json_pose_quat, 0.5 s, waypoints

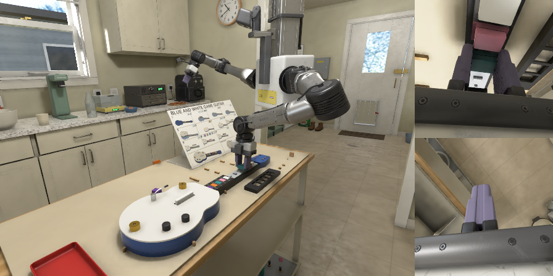R 480 -360 398, 52 2 -85, 10 -99 4, 0. L 360 317 59, 5 4 -100, -58 82 0, 30. Base. Camera 721 1159 436, -23 -93 -27, -97 25 -3
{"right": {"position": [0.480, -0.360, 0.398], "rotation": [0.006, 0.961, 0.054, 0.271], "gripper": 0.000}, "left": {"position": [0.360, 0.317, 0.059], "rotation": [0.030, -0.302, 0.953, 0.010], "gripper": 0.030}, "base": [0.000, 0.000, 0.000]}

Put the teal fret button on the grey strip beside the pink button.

{"right": {"position": [0.479, -0.361, 0.398], "rotation": [0.007, 0.961, 0.054, 0.270]}, "left": {"position": [0.358, 0.315, 0.071], "rotation": [0.030, -0.303, 0.953, 0.010], "gripper": 0.000}}
